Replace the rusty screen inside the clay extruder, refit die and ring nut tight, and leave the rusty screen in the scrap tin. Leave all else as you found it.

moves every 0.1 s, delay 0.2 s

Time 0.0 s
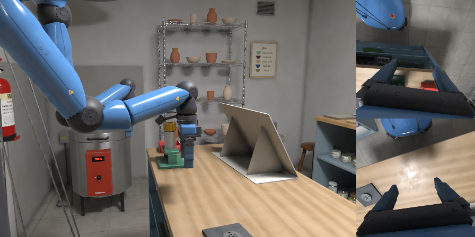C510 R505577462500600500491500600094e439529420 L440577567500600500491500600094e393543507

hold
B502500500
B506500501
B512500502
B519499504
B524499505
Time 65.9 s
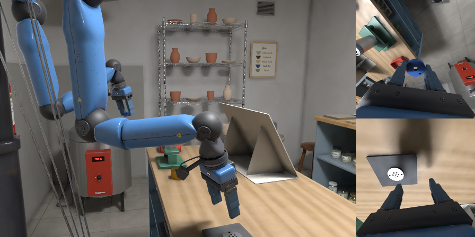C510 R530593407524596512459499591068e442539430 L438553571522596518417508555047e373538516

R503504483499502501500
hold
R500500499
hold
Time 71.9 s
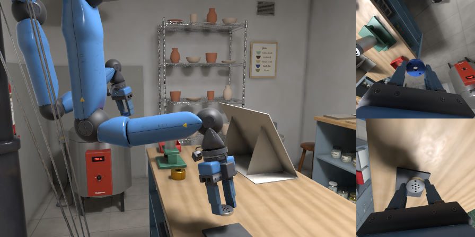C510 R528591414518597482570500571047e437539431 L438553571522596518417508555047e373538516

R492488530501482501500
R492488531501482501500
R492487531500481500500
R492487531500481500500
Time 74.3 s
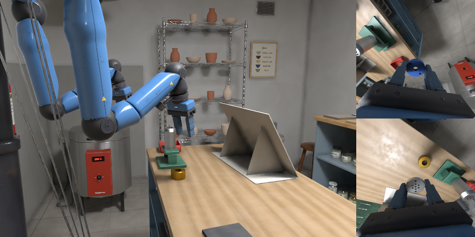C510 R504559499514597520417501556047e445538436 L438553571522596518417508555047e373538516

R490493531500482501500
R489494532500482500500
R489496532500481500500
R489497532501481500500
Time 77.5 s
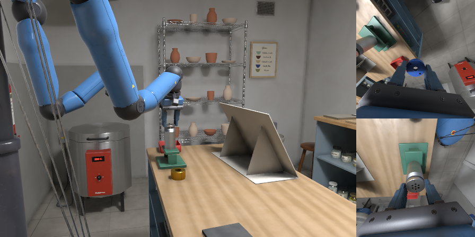C510 R489563547491597523407500464047e458530466 L438553571522596518417508555047e373538516

hold
hold
R500499500
hold
hold
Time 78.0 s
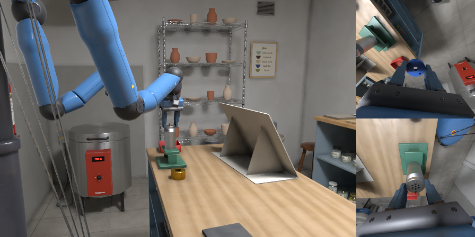C510 R489563547491597523407500464047e458530466 L438553571522596518417508555047e373538515

hold
hold
R500500500500500500518
hold
hold
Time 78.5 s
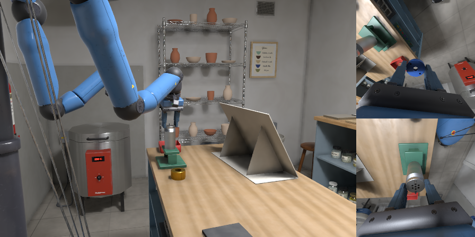C510 R489563547491597523407500464047e458529466 L438553571522596518417508555047e373538516

hold
hold
hold
R499494499
R499484499
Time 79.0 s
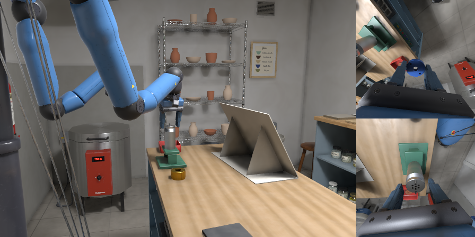C510 R489563547491597523407500464065e458529466 L438553571522596518417508555047e373538516

R501479497500503501500
R505483491501507501500
R508488487502512500500
R509491484503515500500
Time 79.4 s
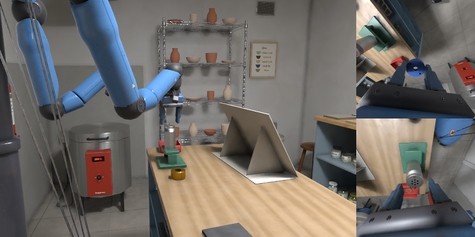C510 R490556545491597524405500468065e459529466 L438553571522596518417508555047e373538516

R510492481504517500500
R511492481504518501500
R511493482504518501500 L506500497500500501500
R511493482503517500500 L518501492498501502500
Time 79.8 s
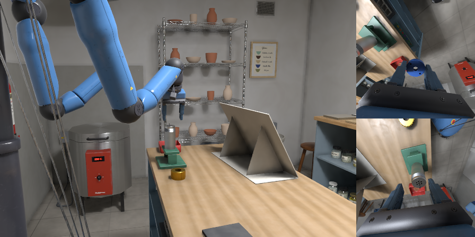C510 R494553538497595530401500490065e457532459 L438553571522596518417508555047e373538516

R511493481503517500500 L531501486497502503500
R512493482504518501500 L542502482497502503500
R512493481504518501500 L548502479497502503500
R511493480503518500500 L549502477496502503500
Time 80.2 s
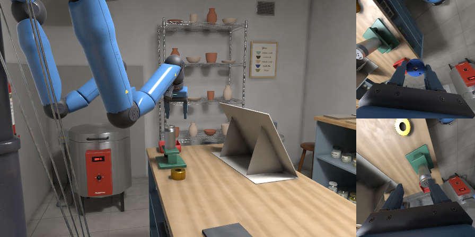C510 R498550530505593535401500517065e455535452 L448554566519597515418507556047e381536519

R511493481503517500500 L548501477496503504500
R511492481504517500500 L548501478495503505500
R511492481504518500503 L547502479494502506500
R511493481503518501500 L545502479494502507500
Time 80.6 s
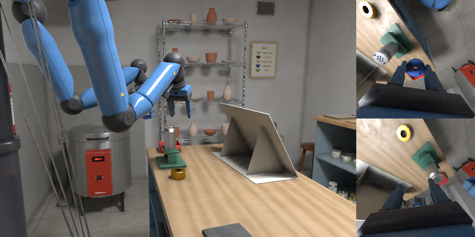C510 R504547522515591538409497542065e452536447 L469555556512599509420504559047e398530522

R511493481503517501500 L537501482495502506500
R511493480504517500500 L527500487496502505500
R511493480504518500500 L515500492497501503500
R510492480503518500500 L506499497499500501500
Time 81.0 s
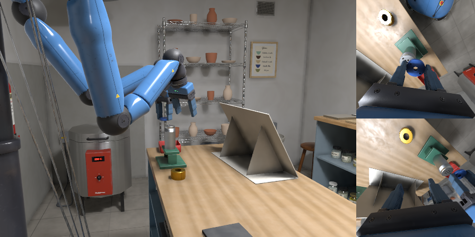C510 R509543513524590538424493565068e450537442 L487556548502600501421501561047e414521524

R509492480503517500500
R510492480503518500500
R511492480504518500500
R511493480504518501500 L500500500
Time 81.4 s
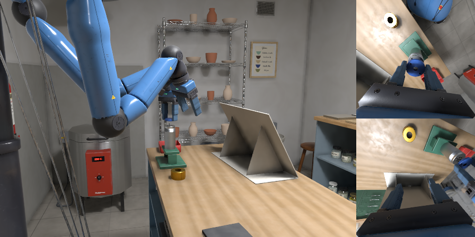C510 R513540504534588535444489582068e448538439 L489556546500600500421500561047e416520524

R512493480503518501500
R511493480503517500500
R511492479504517500500
R510492479504518500500
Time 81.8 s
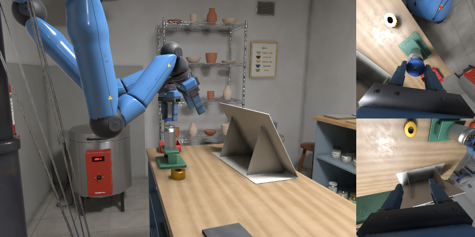C510 R518537495542586529469483594068e447538438 L489556546500600500421500561047e416520524

R510492479503518500500
R510493480503517500500
R510493480503517500503
R509494482503516500500
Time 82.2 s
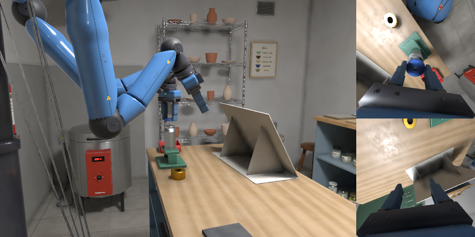C510 R523533485549585521498477597068e448538437 L489556546500600500421500561047e416520524

R508495485503513501500
R506496488502510501500
R504497492501507500500
hold
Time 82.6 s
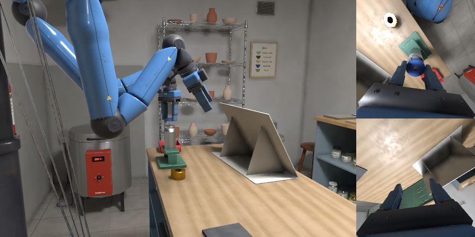C510 R526531479552584515516473595071e449538438 L489556546500600500421500561047e416520524

R500499499
hold
hold
hold
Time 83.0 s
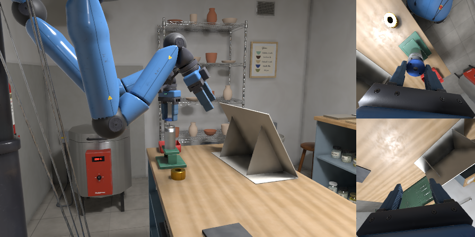C510 R527531477552584513520473594071e449538438 L489556546500600500421500561047e416520524

L500501500
L500503500
L500505500
L499506500
L499506500
L500505500
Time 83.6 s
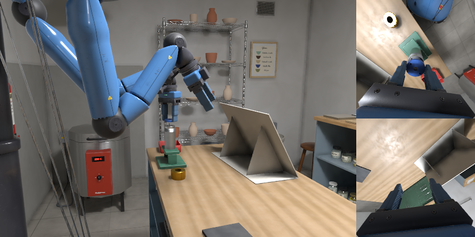C510 R527531477552584513520473594071e449538438 L490558546500600500421500561047e416520524

L500505500500501500500
L500505500
L499505500
L499505500
